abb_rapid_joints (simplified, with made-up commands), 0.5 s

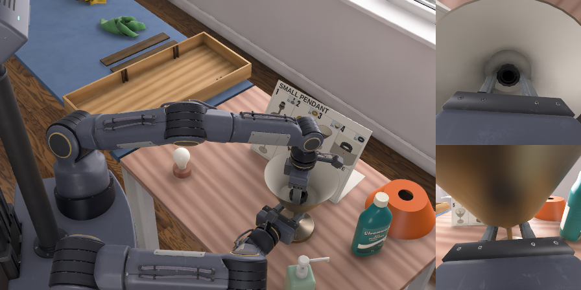R joints 15 84 23 88 135 54 -27, 632 43 103, 79 62 -3, 62 -79 0, 44. L joints -35 78 -57 49 38 73 150, 632 44 150, 0 0 -100, -49 -87 0, 49. Torso joints 502. Base. Camera 210 -896 1323, 15 70 -70, 98 -21 0
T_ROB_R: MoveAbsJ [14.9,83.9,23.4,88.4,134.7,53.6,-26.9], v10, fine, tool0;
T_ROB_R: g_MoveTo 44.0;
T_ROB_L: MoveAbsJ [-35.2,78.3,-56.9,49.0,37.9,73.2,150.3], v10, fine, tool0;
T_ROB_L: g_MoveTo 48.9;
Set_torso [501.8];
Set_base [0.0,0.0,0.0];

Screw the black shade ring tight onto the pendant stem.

T_ROB_R: MoveAbsJ [14.9,83.8,23.4,88.4,134.7,53.6,-26.9], v10, fine, tool0;
T_ROB_R: g_MoveTo 34.3;
T_ROB_L: MoveAbsJ [-33.6,76.7,-51.1,48.5,31.8,72.1,120.1], v50, fine, tool0;
T_ROB_L: g_MoveTo 40.8;
Set_base [-0.1,0.0,0.0];
